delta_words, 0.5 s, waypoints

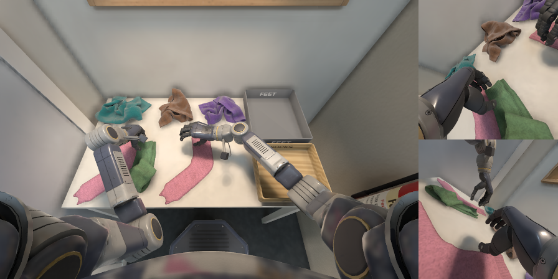R -89 643 392, -56 82 11, -80 -57 17, 50, tips 15 14 125, 21 79 126, 4 79 125, -13 80 122, -27 82 110. L -298 636 376, 0 100 -3, -3 -3 -100, 34, tips 15 -22 124, 21 -71 125, 4 -72 125, -13 -72 121, -27 -73 110. Base. Head 0 58. Camera 1508, 0 85 53, 100 0 0

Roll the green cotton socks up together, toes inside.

R right 0 close 1t500500500m500500500l500500500 L left 1 down 33 away 19 tipaway 2 ccw 4 open 1t500500500r500500500l500500500 B500500500
